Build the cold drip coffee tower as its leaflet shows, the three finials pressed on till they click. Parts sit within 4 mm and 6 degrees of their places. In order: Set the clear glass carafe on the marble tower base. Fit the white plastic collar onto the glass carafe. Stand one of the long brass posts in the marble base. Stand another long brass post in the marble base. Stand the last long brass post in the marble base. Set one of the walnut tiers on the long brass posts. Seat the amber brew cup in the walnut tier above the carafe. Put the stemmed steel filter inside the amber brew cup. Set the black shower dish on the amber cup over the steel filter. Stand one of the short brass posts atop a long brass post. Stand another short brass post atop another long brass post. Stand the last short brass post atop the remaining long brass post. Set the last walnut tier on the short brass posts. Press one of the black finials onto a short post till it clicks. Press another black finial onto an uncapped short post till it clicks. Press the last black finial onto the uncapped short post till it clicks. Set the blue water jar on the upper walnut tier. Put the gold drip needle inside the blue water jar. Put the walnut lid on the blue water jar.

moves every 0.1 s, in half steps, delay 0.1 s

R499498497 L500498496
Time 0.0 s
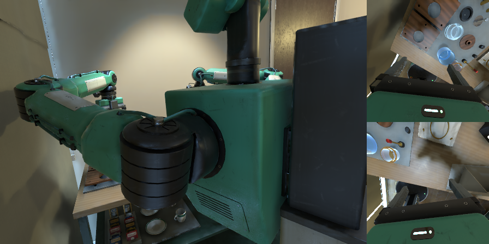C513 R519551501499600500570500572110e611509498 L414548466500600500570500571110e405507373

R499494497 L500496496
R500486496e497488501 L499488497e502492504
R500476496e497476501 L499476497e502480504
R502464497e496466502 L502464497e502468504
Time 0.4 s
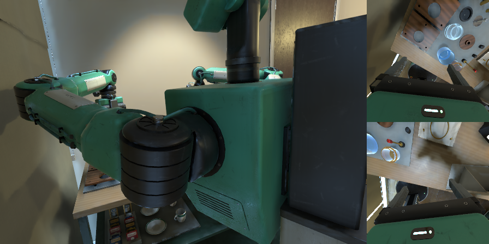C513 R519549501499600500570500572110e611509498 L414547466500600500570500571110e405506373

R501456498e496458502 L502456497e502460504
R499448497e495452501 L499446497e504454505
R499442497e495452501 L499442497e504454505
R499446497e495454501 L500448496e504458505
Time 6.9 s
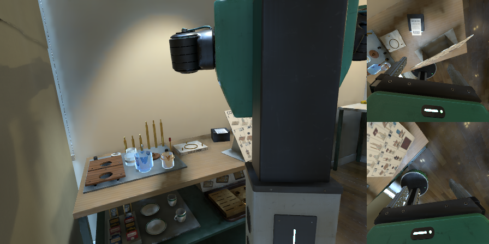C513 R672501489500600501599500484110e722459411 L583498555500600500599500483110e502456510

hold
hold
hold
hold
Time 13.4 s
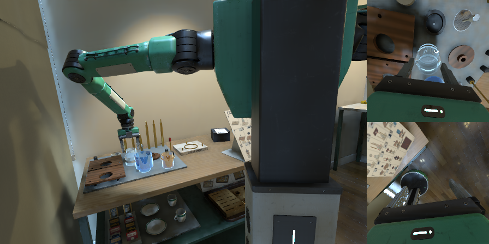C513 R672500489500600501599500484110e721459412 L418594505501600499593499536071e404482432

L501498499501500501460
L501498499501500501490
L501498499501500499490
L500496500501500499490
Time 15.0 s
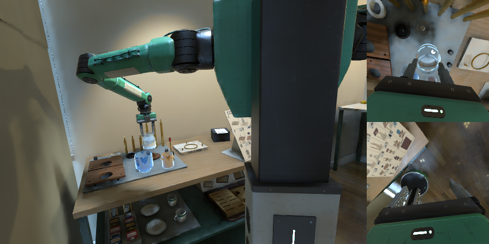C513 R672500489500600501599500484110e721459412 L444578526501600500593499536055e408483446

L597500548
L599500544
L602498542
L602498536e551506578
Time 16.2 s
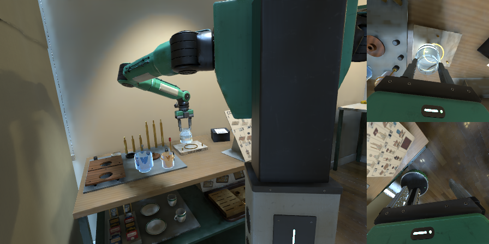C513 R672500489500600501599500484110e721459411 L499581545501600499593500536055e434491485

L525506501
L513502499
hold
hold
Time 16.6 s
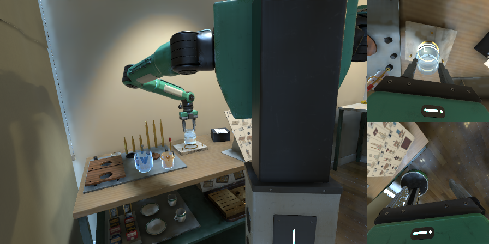C513 R672500489500600501599500484110e721459411 L504583545501600500593499536055e438493489

hold
hold
hold
L497498497
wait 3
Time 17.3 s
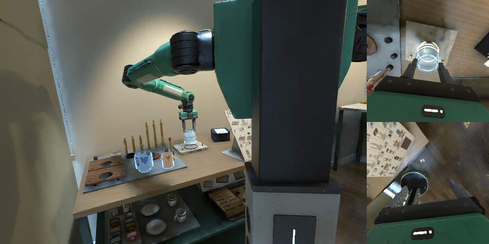C513 R672500489500600501599500483110e721459411 L503583545501600500593499536055e438493488

L500508497
L501518499499500501500
L501522499
L500522500e515506510
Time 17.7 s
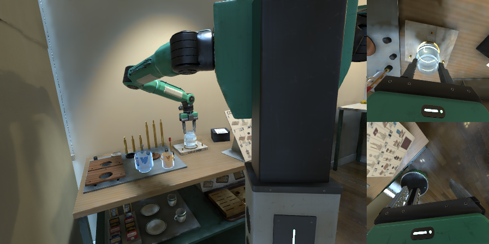C513 R672500489500600501599500483110e721459411 L504586545500600499593500536055e438494489

L500520500
L501516499
L500512497
L499508499
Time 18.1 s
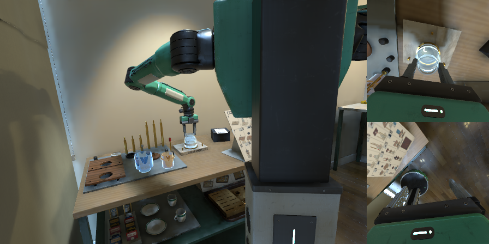C513 R672500489500600501599500484110e722459411 L504591545500600499593500536055e440495490

hold
hold
hold
L500502497499498501513
hold
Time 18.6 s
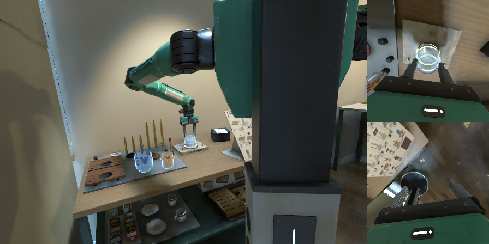C513 R672500489500600501599500483110e722459411 L504591545500600499593500536055e440496490

L499502499500500500500
L499498499
L499494499
L500478497
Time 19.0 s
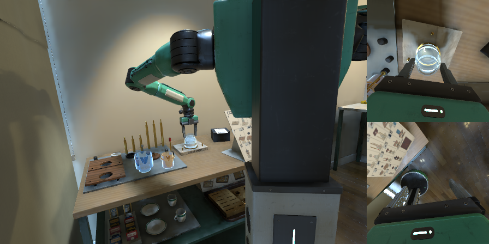C513 R672500489500600501599500484110e722459411 L504592546500600498593500536068e441496490

L497460497500500500506
L487450498500502500500
L475450496500504500500
L453466494500506500500
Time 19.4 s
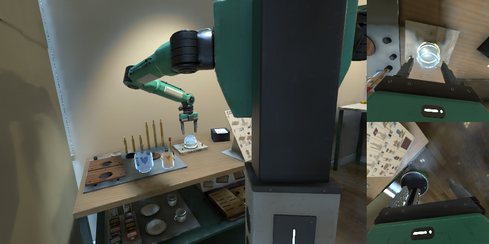C513 R672500489500600501599500484110e722459411 L503585545500600499593500535074e438493489

L435484489500508500500
L414494487500512500500e457484460
L399496488500514500500
L390494488500516500500
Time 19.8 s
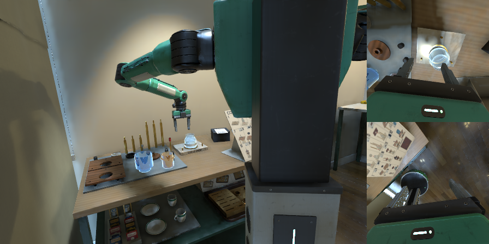C513 R672500489500600501599500484110e722459411 L490580544500600499596500529074e430490482

L387496485500516500500
L387496485500516500500
L387496485500516500500
L389496487500516500500e472488458
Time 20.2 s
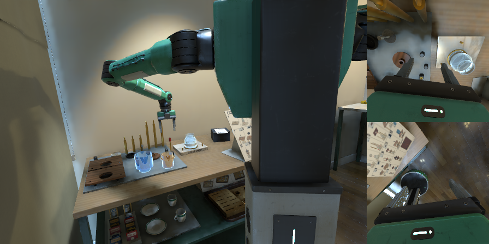C513 R672500489500600501599500483110e722459411 L466580542500600499598500518074e420488469

L389496487500516500500
L391494487500516500500
L390496485500516500500
L390494485500516500500
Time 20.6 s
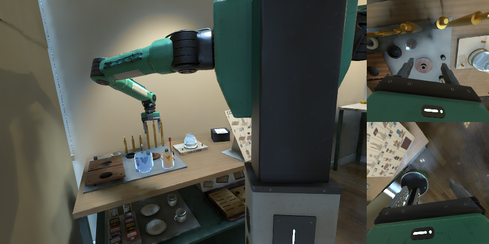C513 R672500489500600501599500483110e722459412 L442579539501600499600499506074e413486459

L390494485500516500500
L396494485501516501500
L403494487501514501500
L418490489501510501500
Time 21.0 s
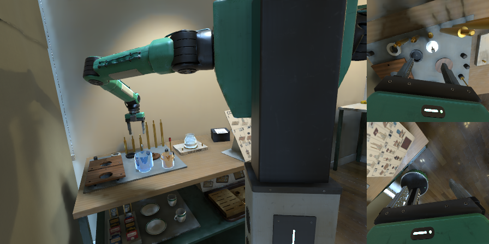C513 R672500489500600501599500484110e721459412 L419578537501600499600499494074e410485452

L437488491500508500500
L452498493500508500500
L458516493500506500500e505500514
L458542493501506501500
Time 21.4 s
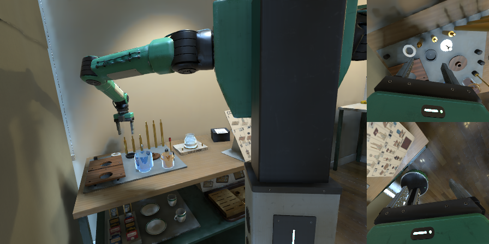C513 R672500489500600501599500483110e721459412 L404578535502600499599498487074e409485450

L452560493501508501500
L448574491499508501500
L445576491500508500500
L452568493501506501500
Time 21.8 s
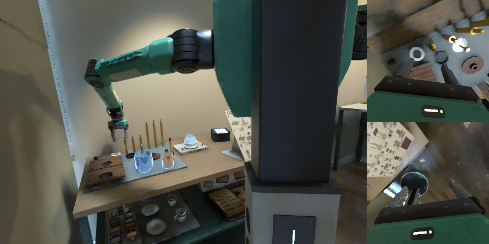C513 R672500489500600501599500484110e722458412 L394590534501600499598498481074e412489455

L461552493501506501500
L476534495
L486520497501502501500
L494508497
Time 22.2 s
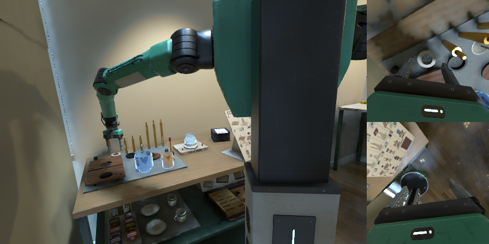C513 R671500489500600501599500484110e722458412 L385603533502600499597498477074e416497461

hold
hold
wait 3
L503496500
hold
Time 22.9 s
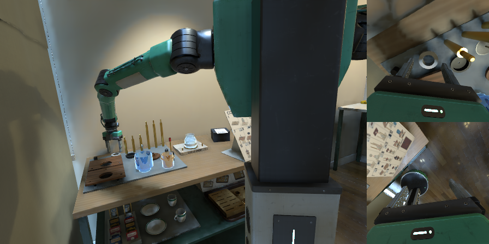C513 R672500489500600501599500483110e722458412 L384604533501600500597499477074e417499462

hold
hold
L503512497
L503528497
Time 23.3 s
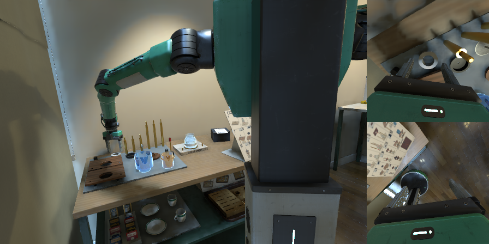C513 R672500489500600501599500484110e722458412 L385604533501600500597499477074e417499462

L504530499
L501522499
L501510499
hold
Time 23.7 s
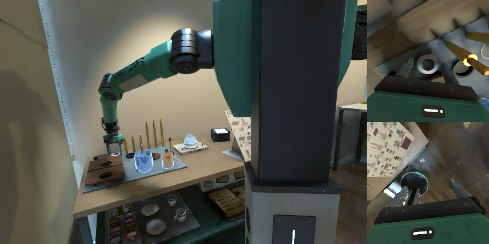C513 R672500489500600501599500484110e722458412 L385610533501600500597499477074e419503464

hold
L500496497501500501460
L500496497501500501460
L500496497500500500460
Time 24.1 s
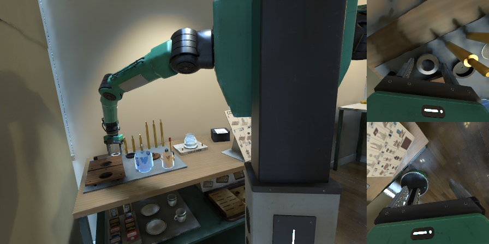C513 R672500489500600501599500484110e722458412 L385610533501600500597499477062e419503464

L501498499500500500490
L501498499500500500490
L503494497500500500490
L503490497
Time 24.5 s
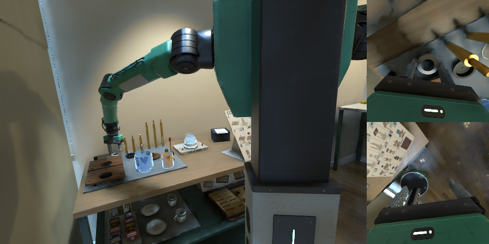C513 R672500489500600501599500483110e722458412 L385610533501600500597499477057e419503464

L501474499
L503454497e485464492
L509428497
L518408499501498499500
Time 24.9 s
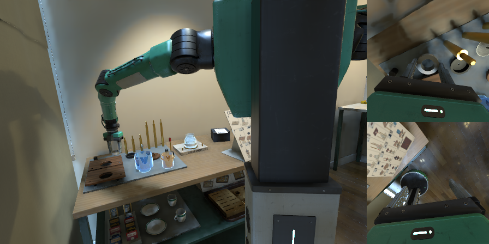C513 R671500489500600501599500484110e722459412 L385604533500600500597500477057e417499462

L523398501500496500500
L525400501499496499500
L525412501499496499500
L520430501
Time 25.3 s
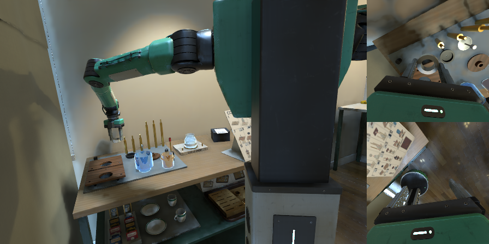C513 R672500489500600501599500483110e721459412 L390583534501600500598499479057e411488453

L520450501500498500500
L523468501500496500500
L538484503500494500500
L559494505500492500500
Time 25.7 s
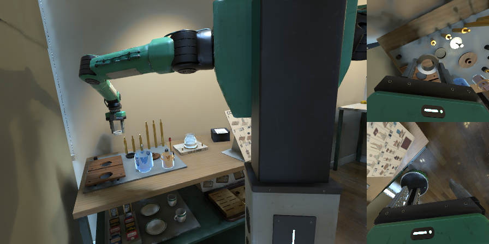C513 R672500489500600501599500483110e721459412 L394574534501600500598500482057e409484449

L585498508500488500500
L602500509500486500500
L611502511499484499500e508494520
L613502509500484497500
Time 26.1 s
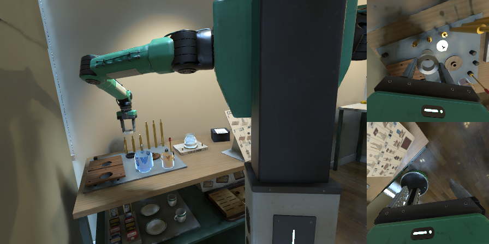C513 R672500489500600501599500483110e721459412 L413574536500600500600500491057e409484449

L611502511501484499500
L613504509500484500500
L611504511500484500500
L614504511500484500500
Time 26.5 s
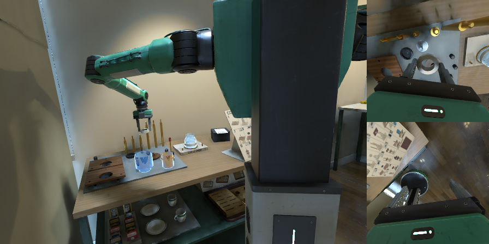C513 R672500489500600501599500484110e721459412 L437575539500600500600500503057e411484455

L613504509500484500500
L611502511499484499500e532506555
L611502511499484499500e538502561
L613504512500484500500
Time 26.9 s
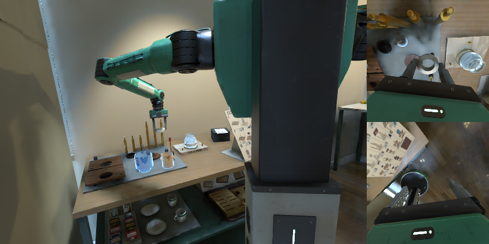C513 R672500489500600501599500484110e721459412 L461576541501600499599500515057e417486465

L613506509500482500500
L611504511501484499500
L607506509501484499500
L600508507500486500500e555510558
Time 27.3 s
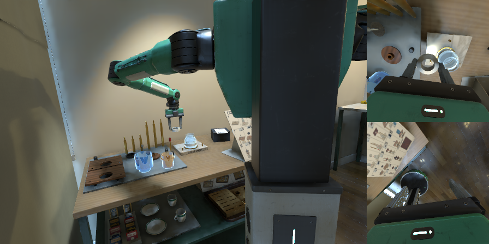C513 R672500489500600501599500484110e721459412 L484578544501600499596500527057e426488477

L583508507500488500500e549504550
L566506506500490500500
L547504503501492499500
L528502501
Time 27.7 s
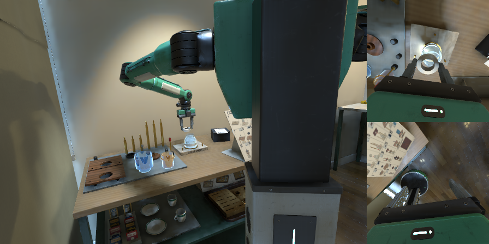C513 R672500489500600501599500484110e721459412 L501580545500600499593500536057e436490487

L513500499
L504500499500500500500
hold
hold
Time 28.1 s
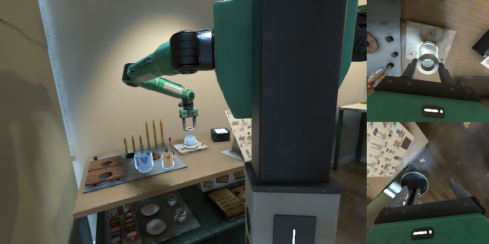C513 R672500489500600501599500484110e721459411 L504580546500600499593500537057e438491489

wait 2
L497498497
L497500497
L497500497
hold
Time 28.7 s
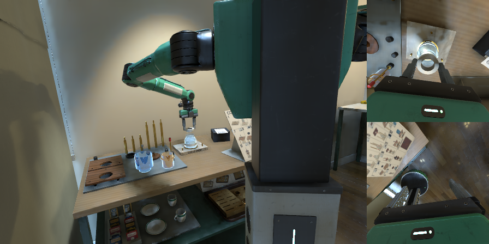C513 R672500489500600501599500483110e721459411 L504580546500600499593500537057e438491489

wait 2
L500504497
L500512497
L500516497
L500514497
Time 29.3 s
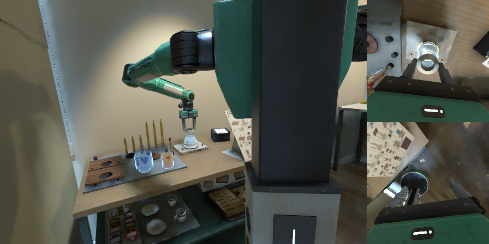C513 R672500489500600501599500484110e721459411 L504582545500600499593500537057e438492489

L500516497
L499518499
L499518499
L499514499
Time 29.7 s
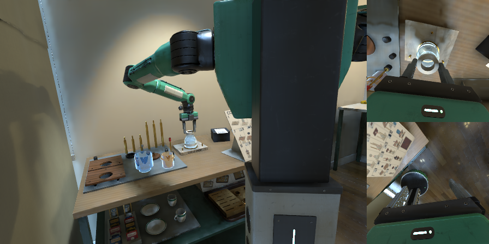C513 R672500489500600501599500484110e721459411 L504586545500600499593500537057e439493489

L500508497
hold
L500500497
hold
L499500499500500500513
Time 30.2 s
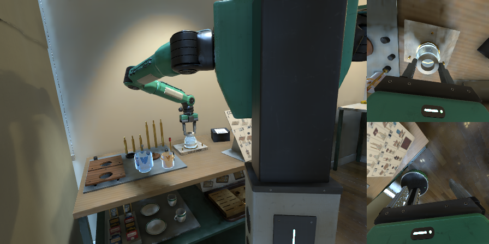C513 R672500489500600501599500484110e721459411 L504588545501600499593500537057e439494489

hold
hold
hold
L500494497
L500478497
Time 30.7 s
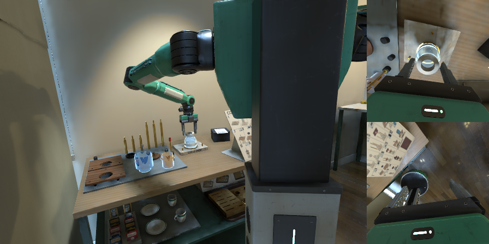C513 R672500489500600501599500483110e721459411 L504588545500600499593500537070e439495489

L497458500500500500464
L486444505
L470438512e486472491
L451442521e481472485
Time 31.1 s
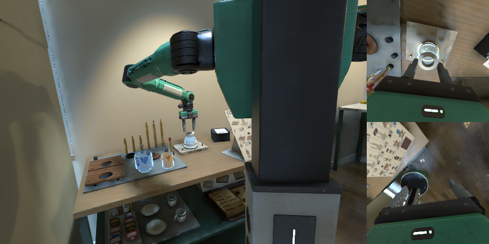C513 R672500489500600501599500484110e721459411 L503581546500600499593500537042e437492488

L433448530e477478481
L418452536e478480482
L411446540e477478478
L412446538e482482484
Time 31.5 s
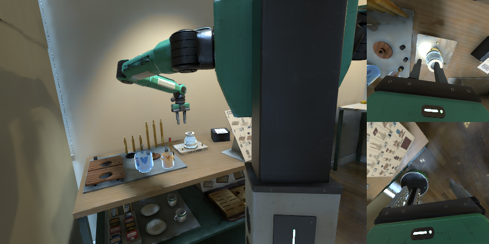C513 R672501489500600501599500483110e722459411 L489569552501600499593500537034e432486484

L418450536e486484485
L433458530503500500500e490490490
L445466524e495488494
L454486518
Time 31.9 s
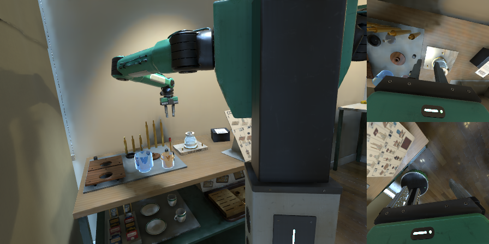C513 R672500489500600501599500484110e722459411 L473559560501600500593499536034e428482480

L458496517
L454506518
L451508521
L458508517
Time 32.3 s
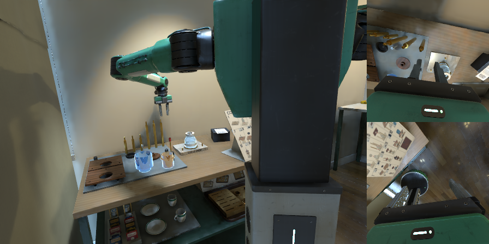C513 R672500489500600501599500483110e722459411 L463558565501600500593499536034e428482480

L473504509
L487500504
hold
hold
